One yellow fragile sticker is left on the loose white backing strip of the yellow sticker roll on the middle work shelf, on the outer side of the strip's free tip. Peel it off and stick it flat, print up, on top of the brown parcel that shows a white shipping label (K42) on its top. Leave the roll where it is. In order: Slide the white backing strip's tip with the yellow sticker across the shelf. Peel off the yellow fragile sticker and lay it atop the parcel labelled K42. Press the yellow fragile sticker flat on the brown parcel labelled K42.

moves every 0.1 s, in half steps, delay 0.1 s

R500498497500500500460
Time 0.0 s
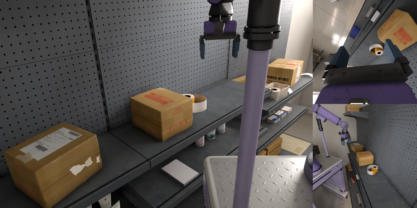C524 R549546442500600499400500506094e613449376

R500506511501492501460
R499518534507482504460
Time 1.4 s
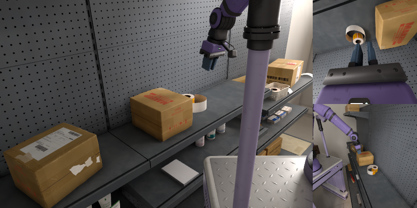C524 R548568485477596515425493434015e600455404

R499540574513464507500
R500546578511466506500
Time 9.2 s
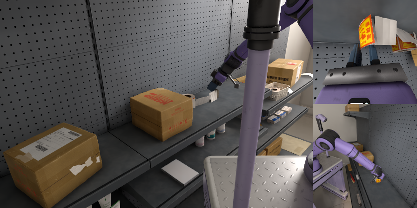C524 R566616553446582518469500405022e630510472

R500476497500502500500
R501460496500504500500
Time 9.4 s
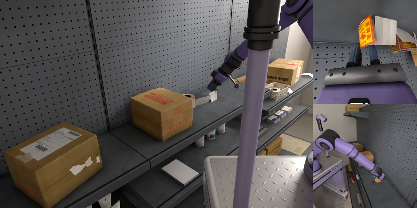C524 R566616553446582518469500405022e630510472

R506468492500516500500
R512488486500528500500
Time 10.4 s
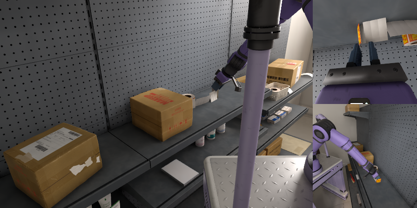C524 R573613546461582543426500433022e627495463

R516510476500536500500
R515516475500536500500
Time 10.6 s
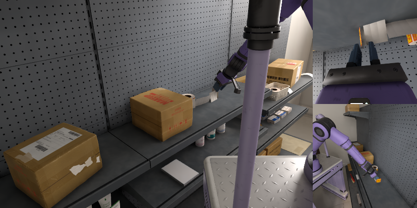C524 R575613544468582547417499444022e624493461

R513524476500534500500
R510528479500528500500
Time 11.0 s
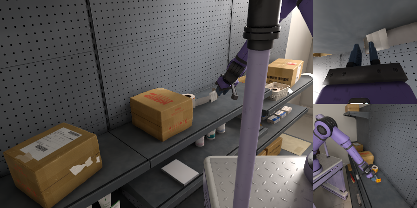C524 R577618539480582554406499466022e620492461

R500518500
R497506497500500500500
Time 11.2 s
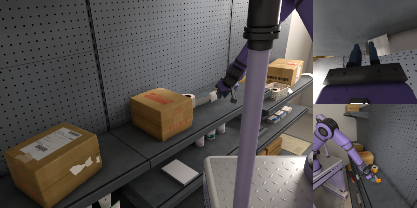C524 R578622539482582555405500469022e620495463

hold
hold
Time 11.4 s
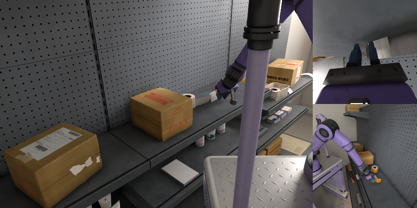C524 R578623539482582555405500469022e620496464

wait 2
R501496504500500500496
R504496510
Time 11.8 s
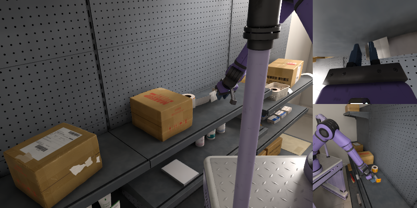C524 R577623539482582555405500469022e620495464

R504496513500498500496
R503498511499498499497
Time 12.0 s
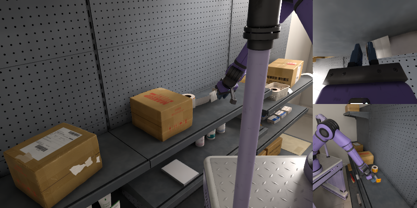C524 R578623540482582555405500469018e619496464

R500498511
R497496511
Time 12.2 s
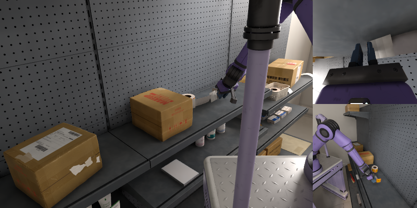C524 R578623541482582554405500468015e618496464

R501498513
R498498513
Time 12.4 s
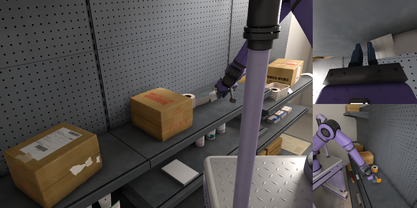C524 R578623543482582554405500468015e617496464

R497498506
hold
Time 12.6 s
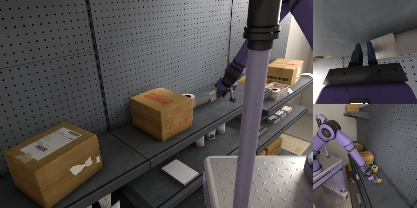C524 R578623544482582554405500468015e616497465

hold
R500498497501500501496
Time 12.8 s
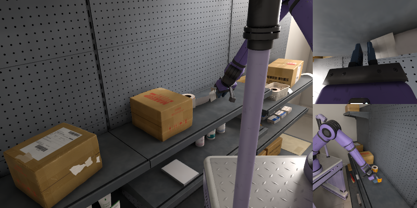C524 R578623545482582554405500468015e616497465

hold
R501498499500500500497
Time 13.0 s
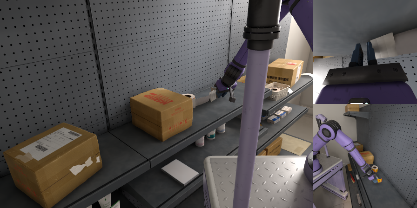C524 R578623545482582554405500468011e617497465

R499496499
R499496499500500500497
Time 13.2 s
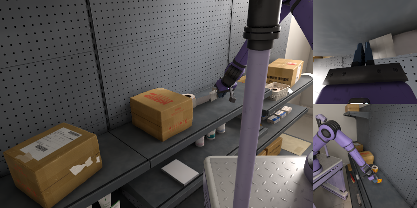C524 R578623545482582554405500468006e617497465

hold
hold
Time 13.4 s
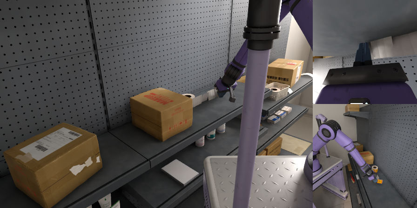C524 R578622545482582554405500468000e616497465

hold
hold
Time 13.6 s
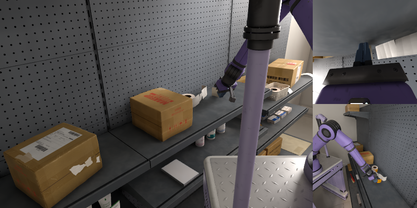C524 R578622545482582554405500469000e616497465

hold
hold
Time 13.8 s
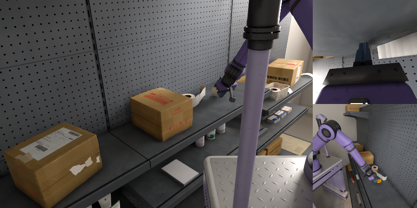C524 R578622545482582554405500468000e616497465

hold
hold
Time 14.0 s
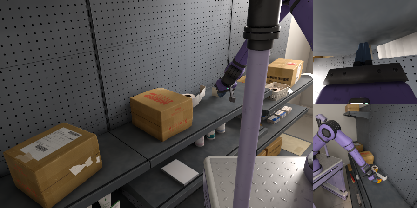C524 R578622545482582554405500468000e616497465

hold
hold
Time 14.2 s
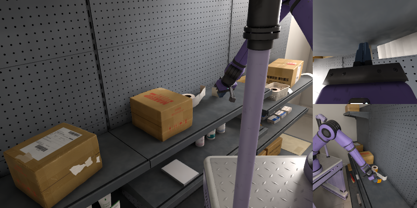C524 R578623545482582554405500468000e616497465

R500488494
R503476492
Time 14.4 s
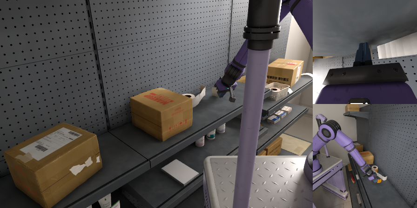C524 R578623545482582554405500468000e616497465

R504464487
R506456483
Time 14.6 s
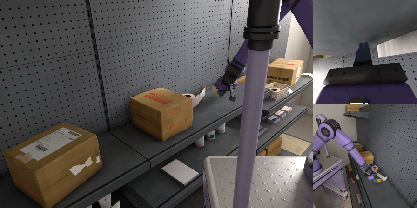C524 R578620544482582554405500468000e616495463

R507446479
R509440475
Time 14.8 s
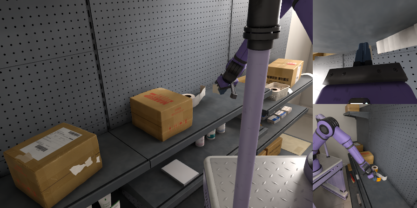C524 R579616542482582554405500468000e616491460

R507444479
R506456483
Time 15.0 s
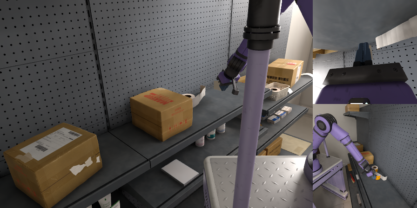C524 R580610540482582554405500468000e615486455

R503474489
hold
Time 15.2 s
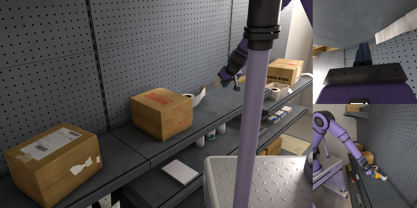C524 R580605538482582554405500468000e614482452

R500498497
hold
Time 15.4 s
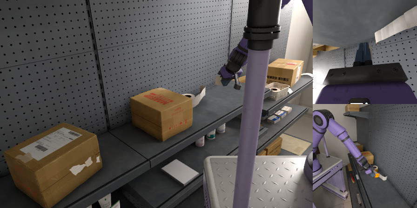C524 R580604538482582554405500468000e614481451

R499496496500502500500
R487486487496504499500
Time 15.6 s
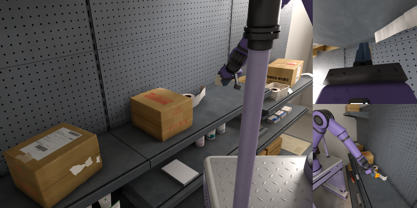C524 R580604538482582554405500469000e613481451

R474472476492508500500
R464462471490510501500
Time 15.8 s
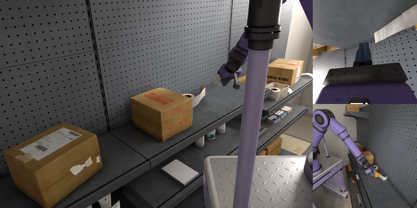C524 R578602536483583552405499470000e610480449

R468462470490510501500
R464460468489510500500
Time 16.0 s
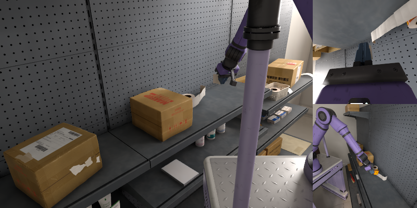C524 R575599533484585550403497474000e599477444

R464462468489512500500e410488445
R457456464487512501500e427488442
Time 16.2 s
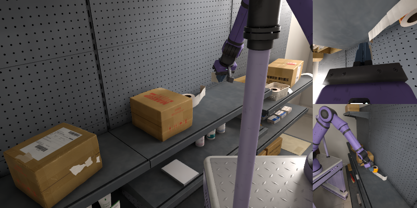C524 R571595530486587546402496478000e589475438

R451446453482516501500e435484435
R436438442477520500500e433484425
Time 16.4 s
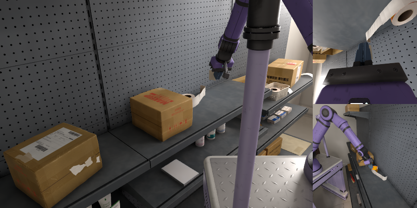C524 R567590526488590542402494483000e581473431

R430440437477524500500
R426446432476524501500
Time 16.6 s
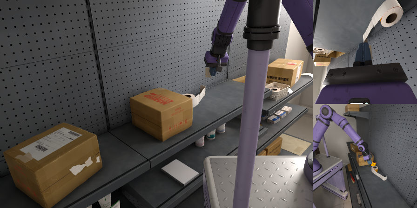C524 R560583519491593535401494492000e574471423

R423452429473524501500
R421460429470526501500
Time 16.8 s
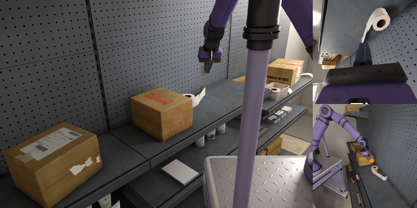C524 R552578512494596527400493501000e568470415

R418470426470526501500
R418478426472526502500
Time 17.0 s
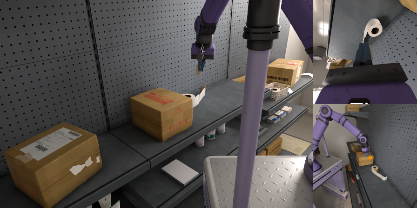C524 R543574505496598517401493512000e564470410

R419484428472526502500
R419488428472526502500e468512478
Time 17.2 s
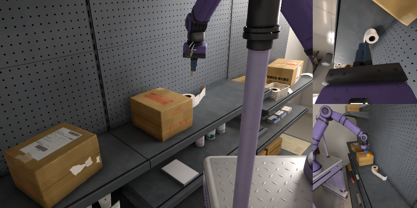C524 R534572497496600507403495522000e561471406

R418490426472526502500e468514481
R421492427472524502500e475512485
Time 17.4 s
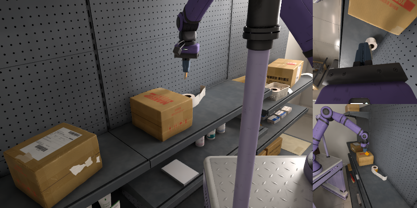C524 R525571489496600497405497532000e557472404

R419492428472524502500e476514490
R419492428472526502500e476514490
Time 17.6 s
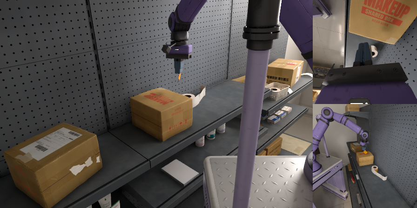C524 R517570481495599487409501541000e554473402

R418490426472526502500e478514491
R418490426472526502500e479514493
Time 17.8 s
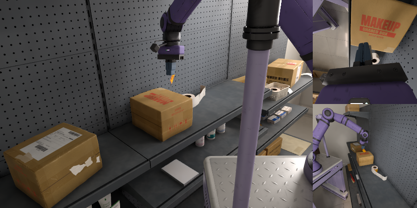C524 R508569474492597477413505550000e552475401

R419490428472526502500e479514493
R418490426470526504500e479514493
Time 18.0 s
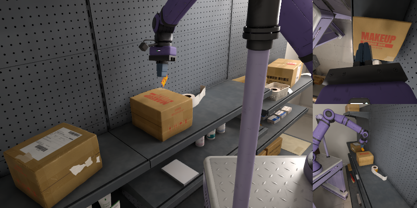C524 R499568466489594468419510557000e549476400

R418490426470526504500
R418490426472526502500
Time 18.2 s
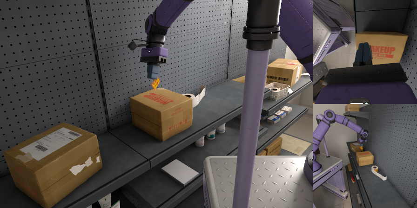C524 R490567459485590459424516563000e547478399

R416488428473526504500
R419488431473526504500
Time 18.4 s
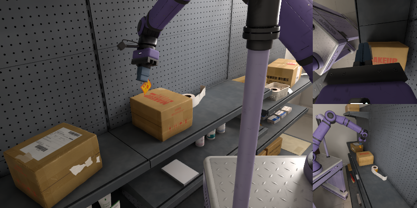C524 R481566451481585452431523568000e545479398

R418488429472526502500
R418490429472526502500e478516488
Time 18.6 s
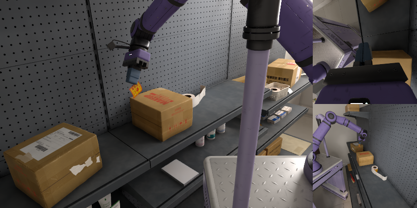C524 R472565444475580445437530572000e543480397

R416488428472526502500e478516485
R416488428472526502500e479516487
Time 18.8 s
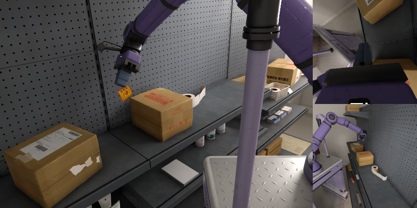C524 R462564436469574440444537574000e541482396

R416494431473526504500e479518490
R418502432473526504500e478520488
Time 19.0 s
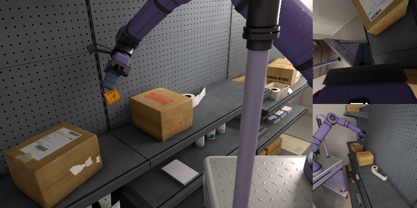C524 R453563429463567436451545575000e538484395

R422510434475524502500e475522488
R427518439477522502500e473526490
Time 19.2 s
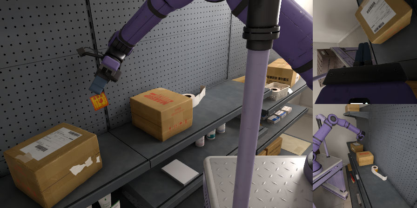C524 R444564421456560433458552574000e536486393

R432524444479520504500
R434532447480520502500
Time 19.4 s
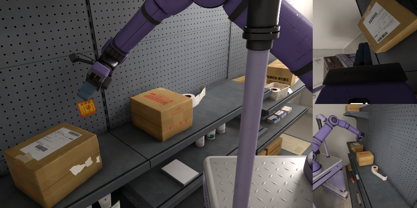C524 R436566415451554432463558572000e533489392

R436536448482518501500
R440538449483518503500
